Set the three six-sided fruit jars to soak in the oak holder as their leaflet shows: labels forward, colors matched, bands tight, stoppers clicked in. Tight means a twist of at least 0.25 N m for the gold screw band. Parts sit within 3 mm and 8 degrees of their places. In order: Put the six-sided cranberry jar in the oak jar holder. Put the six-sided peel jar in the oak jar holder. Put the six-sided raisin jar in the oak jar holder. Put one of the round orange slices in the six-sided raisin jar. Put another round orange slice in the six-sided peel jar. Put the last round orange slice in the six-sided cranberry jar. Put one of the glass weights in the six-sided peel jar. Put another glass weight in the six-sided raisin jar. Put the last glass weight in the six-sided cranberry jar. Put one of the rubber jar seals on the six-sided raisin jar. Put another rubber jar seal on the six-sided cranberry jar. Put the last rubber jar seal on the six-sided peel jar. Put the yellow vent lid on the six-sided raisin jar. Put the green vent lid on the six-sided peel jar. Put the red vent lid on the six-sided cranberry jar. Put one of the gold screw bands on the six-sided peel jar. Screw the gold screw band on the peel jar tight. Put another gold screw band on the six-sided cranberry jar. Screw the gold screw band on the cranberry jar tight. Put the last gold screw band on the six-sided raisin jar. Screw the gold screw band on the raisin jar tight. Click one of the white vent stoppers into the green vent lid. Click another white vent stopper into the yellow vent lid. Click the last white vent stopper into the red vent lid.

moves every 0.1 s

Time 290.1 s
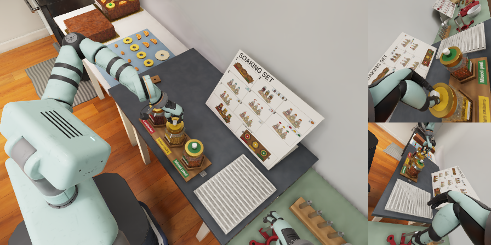C558 R564672270500600500491500600067t513500604i520579606m506579606e521630192 L495687372500600500400500501006t514473605i513448606m506462553e410633413

Lt500501500i499499500
Lt500502499i500499499
Lt500502499i500498499
Lt500506500i500495500m500500501
Li500494500m500499503
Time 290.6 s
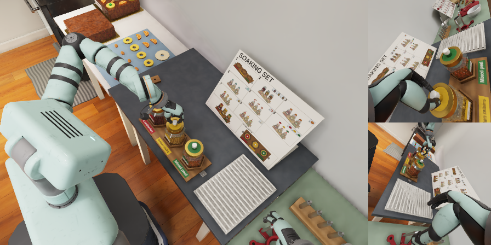C558 R564672270500600500491500600067t513500604i520579606m506579606e521630192 L496687372500600500400500501010t514476604i513445605m506462553e410633413

Lt499504500i500496500m500502506
Li500499500m500502506
Lt499500500m500501506
L499494500
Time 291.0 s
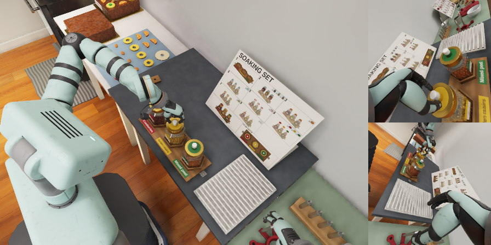C558 R564672270500600500491500600067t513500604i520579606m506579606e521630192 L495687372500600500400500501015t513480604i513441605m506464560e410633413

L498487500t500501500i500499500m500500502
L496479503t500501500m500500501
L493475508
L484484522
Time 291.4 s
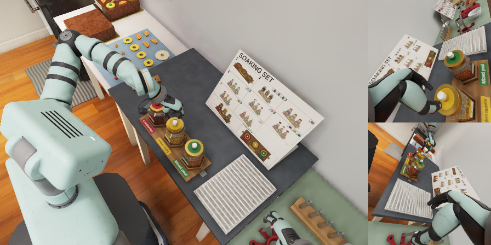C558 R564672270500600500491500600067t513500604i520579606m506579606e521630192 L494680374500600500400500501016t513481604i513440605m506464562e407630412

L476497535
L471504542
L470506543
L470506543
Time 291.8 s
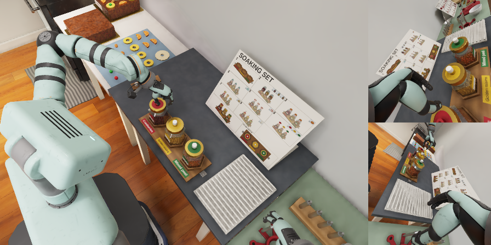C558 R564672270500600500491500600067t513500604i520579606m506579606e521630192 L483681391500600500400500501016t513481604i513440605m506464562e389631411

L471506542
L472509542
L472512541
L472517539
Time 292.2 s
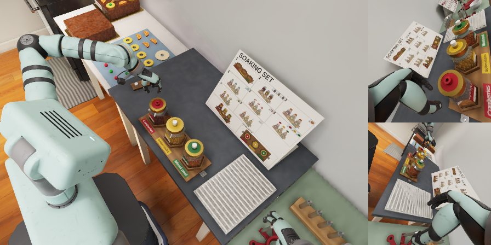C558 R564672270500600500491500600067t513500604i520579606m506579606e521630192 L471685410501600500400501501016t513481604i513440605m506464562e375632407

L473522538
L474524538
L474524538
L474524537
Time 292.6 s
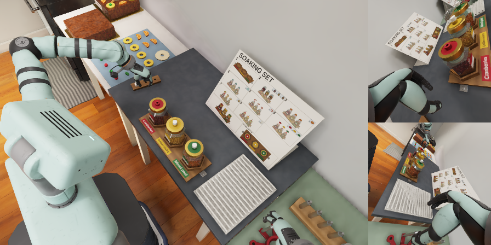C558 R564672270500600500491500600067t513500604i520579606m506579606e521630192 L459696427500600500400500501016t513481604i513440605m506464562e370633405

L474523537
L475522536
L477521533
L481519526
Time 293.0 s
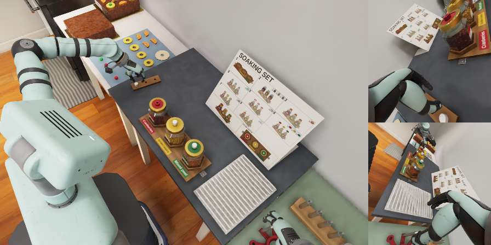C558 R564672271500600500491500600067t513500604i520579606m506579606e521630192 L449706443500600500400500501016t513481604i513440605m506464562e370636406

L486516519
L491513512
L495509505500500500500e507503504
L498504501
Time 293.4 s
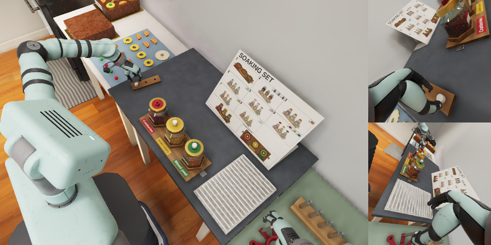C558 R564672271500600500491500600067t513500604i520579606m506579606e521630192 L445713449500600499400500501016t513481604i513440605m506464562e372638408

hold
L499499499
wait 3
L500498499
L500498498
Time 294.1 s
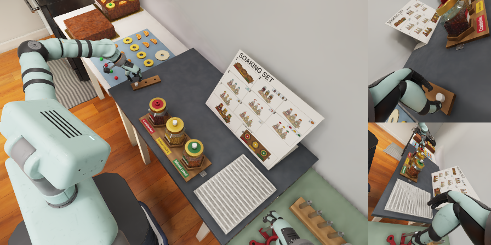C558 R564672271500600500491500600067t513500604i520579606m506579606e521630192 L445713449500600500400500501016t513481604i513440605m506464562e373638408

hold
hold
hold
L501503500
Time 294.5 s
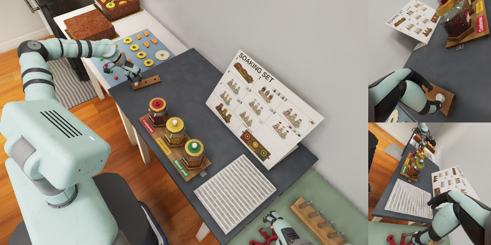C558 R564672270500600500491500600067t513500604i520579606m506579606e521630192 L445713449500600500400500501016t513481604i513440605m506464562e372638408

L501508500
L500509500
L500509499
L500506499
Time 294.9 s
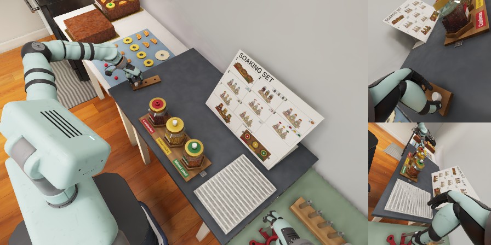C558 R564672271500600500491500600067t513500604i520579606m506579606e521630192 L445718449500600500400500501016t513481604i513440605m506464562e374640409

L499503499
L499501499
L499500499
hold
hold
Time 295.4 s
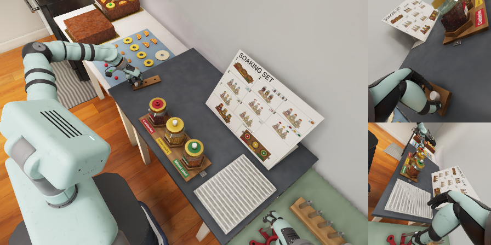C558 R564672271500600500491500600067t513500604i520579606m506579606e521630192 L445719449500600500400500501016t513481604i513440605m506464562e374641409

Lt500498500i500502500
Lt500496500i500504500
Lt500496500i500504500
Lt500496500i500504500
Lt500496500i500504500
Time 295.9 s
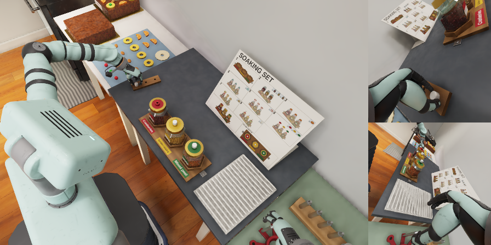C558 R564672271500600500491500600067t513500604i520579606m506579606e521630192 L445719449500600500400500501010t513476604i513445605m506464562e374641409

Li500504500
Lt500497500i500504500
Lt500497500i500505500
Lt500495498i501506498
Lt501483494i503517493m500500498
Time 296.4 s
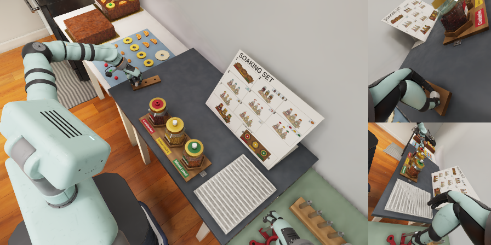C558 R564672270500600500491500600067t513500604i520579606m506579606e521630192 L445719449500600500400500501006t513474604i513448605m506464562e374641409

Lt503472487i505526486m500500497
Lt503470486i505527486
Lt504470486i505527486m500500497
L500493499t504471486m500500497
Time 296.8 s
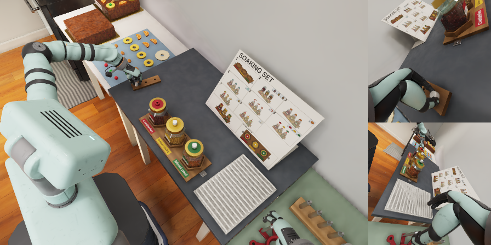C558 R564672271500600500491500600067t513500604i520579606m506579606e521630192 L445719449500600500400500501004t512473604i514449605m506463558e374641409

L500486499
L502477495m500500497
L505471489
L512469478
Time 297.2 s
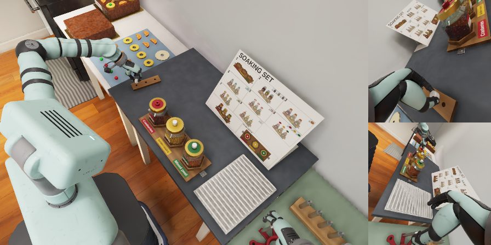C558 R564672271500600500491500600067t513500604i520579606m506579606e521630192 L447709446500600500400500501003t512472604i514449605m506463555e372637407

L519471467i505528485m500500498
L523472462
L524471461500500500500
L524471460t505472486m500499499
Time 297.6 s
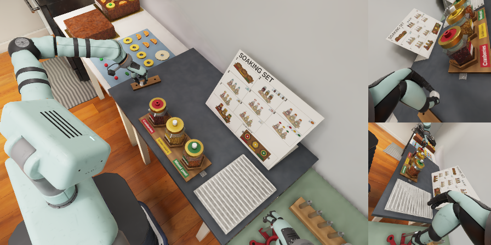C558 R564672270500600500491500600067t513500604i520579606m506579606e521630193 L457697429500600501400500501003t512472604i513449605m506463553e369633405

L524472460
L523472460
L523472460
L523475461
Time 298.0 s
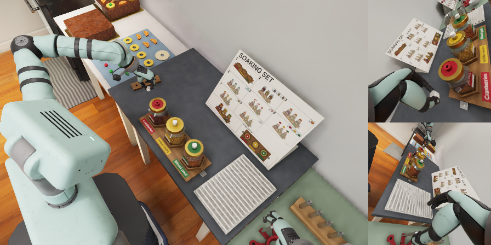C558 R564672270500600500491500600067t513500604i520579606m506579606e521630193 L468685412500600501400500501004t513472604i513449605m506462553e372632406

L522479463
L519488467e519498507
L515496473e517498506
L510502482e514501505
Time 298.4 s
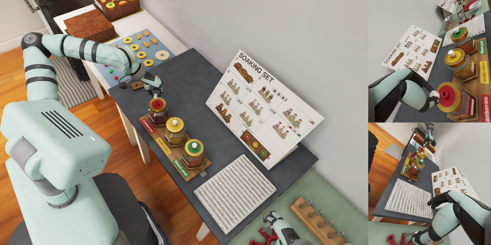C558 R564672270500600500491500600067t513500604i520579606m506579606e521630193 L476681399500600500400500501004t513472604i513449605m506462553e379631409

L504506490e509501503
L501504496
L499500499
hold
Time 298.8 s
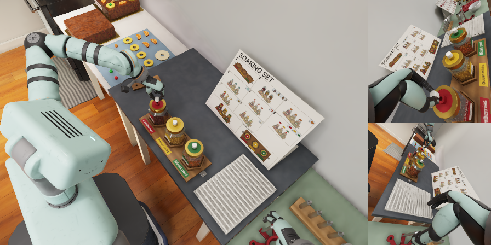C558 R564672270500600500491500600067t513500604i520579606m506579606e521630192 L477683397500600500400500501004t513472604i513449605m506462553e381631409

hold
L499501500
L499504500
L499506499
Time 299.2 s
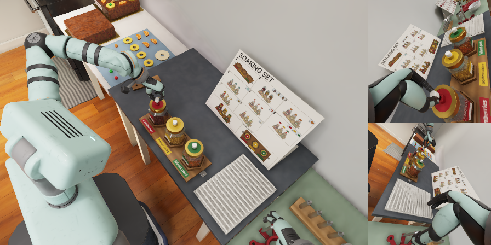C558 R564672270500600500491500600067t513500604i520579606m506579606e521630192 L477685397500600500400500501004t513472604i513449605m506462553e381631409

L499506499
L499505500
L499503500
L499503500
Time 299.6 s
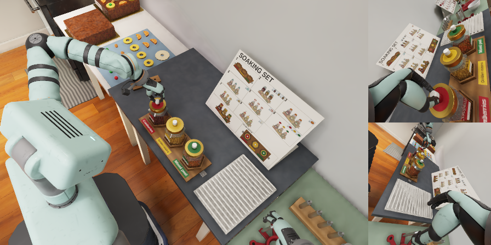C558 R564672270500600500491500600067t513500604i520579606m506579606e521630192 L477687397500600500400500501004t513472604i513449605m506462553e382632410

L499505499
L499506499
L499507500
L499509500
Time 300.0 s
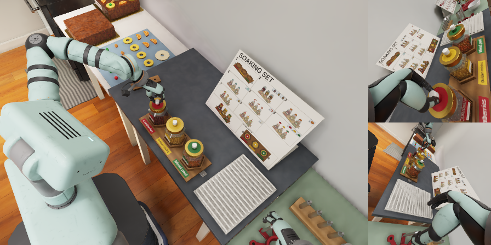C558 R564672270500600500491500600067t513500604i520579606m506579606e521630193 L477688397501600500400501501004t513472603i513449605m506462553e382632410

L499510500
hold
hold
L499505501
L499500500
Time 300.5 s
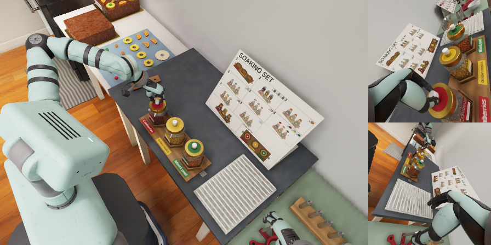C558 R564672270500600500491500600067t513500604i520579606m506579606e522630193 L477688397500600500400500501004t512472603i513449605m506462553e382633410

L499497500
L499495500
hold
hold
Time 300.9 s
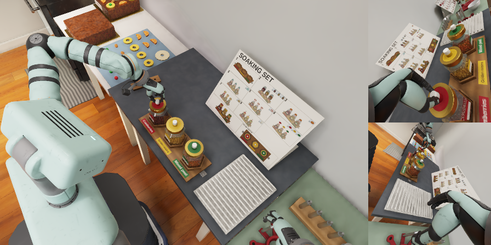C558 R564672271500600500491500600067t513500604i520579606m506579606e521630193 L477687397500600500400500501004t513473603i513449605m506462553e382632410

L498496499
hold
hold
L499498499
L499499499t502478491i504521490
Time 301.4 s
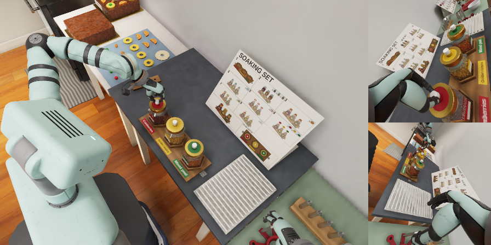C558 R564672271500600500491500600067t513500604i520579606m506579606e521630192 L477687397500600500400500501004t513473603i513449605m506462553e382632410

L499499499t500492498i501508498
Lt500501500i500499500
Lt500501500i500499500
Lt500501500i500498500
Lt500501500i500498500
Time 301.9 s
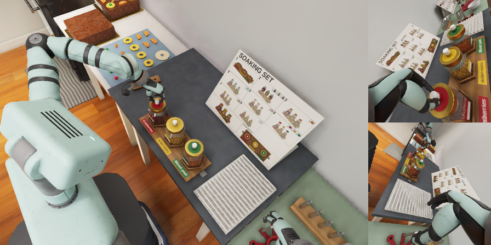C558 R564672270500600500491500600067t513500604i520579606m506579606e521630192 L477687397500600500400500501008t513476604i513447605m506462553e382632410

Lt500505500i500495500m500500501
Lt500505500i500495500m500500502
Lm500502506
Lt500501500m500501507
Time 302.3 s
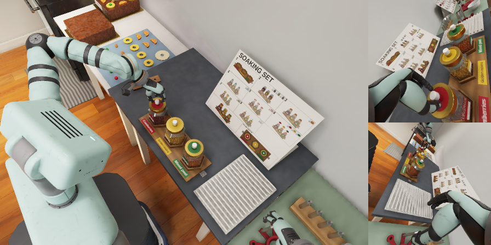C558 R564672270500600500491500600067t513500604i520579606m506579606e521630192 L477688397500600500400500501015t513480604i513442605m506464557e382632410

Lm499501506
L499495500m499499504
L499489500t500504500i500496500m500500502
L498482501t500509500i500491500
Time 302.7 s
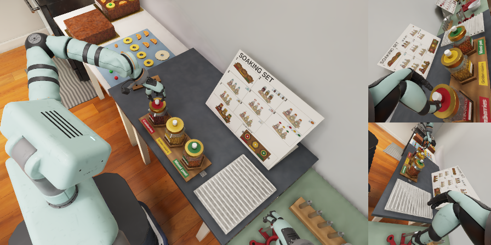C558 R564672270500600500491500600067t513500604i520579606m506579606e521630192 L477685397500600500400500501017t513481604i513440605m505464562e382632410

L497477504t500515500i500486500m500500501
L493476514t500517500i500484500
L489477525
L486479533t500507500
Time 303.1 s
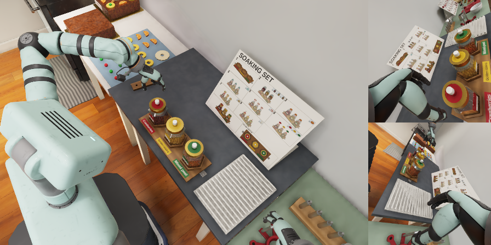C558 R564672270500600500491500600067t513500604i520579606m506579606e521630192 L474675405500600500400500501042t512498604i513423605m505464562e378630408

L485480537
L485482535
L487484531
L489487525
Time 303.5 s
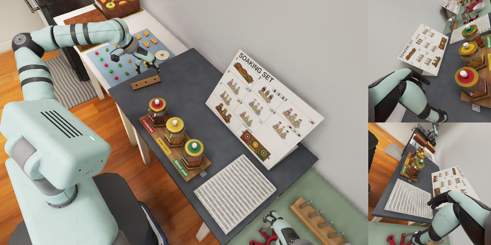C558 R564672270500600500491500600067t513500604i520579606m506579606e521630192 L468668420500600500400500501044t513500604i513422605m505464562e374629406

L491489520
L493491514
L495494508
L498497503
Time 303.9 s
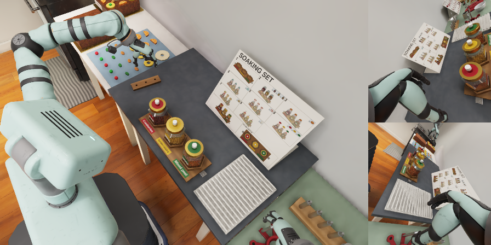C558 R564672270500600500491500600067t513500604i520579606m506579606e521630192 L466665426500600500400500501044t513500604i513422605m505464562e373629406

L499498501
hold
hold
hold
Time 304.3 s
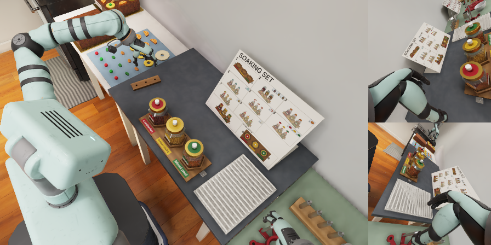C558 R564672270500600500491500600067t513500604i520579606m506579606e521630192 L466665426500600500400500501044t513500604i513422605m505464562e374629406

hold
hold
hold
hold
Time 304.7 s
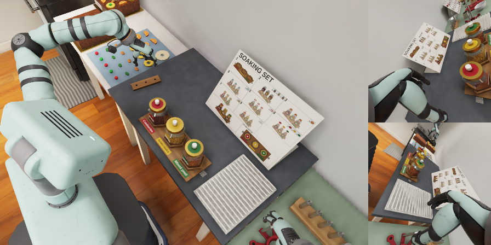C558 R564672270500600500491500600067t513500604i520579606m506579606e521630192 L466665426500600500400500501044t513500604i513422605m505464562e374629406

done
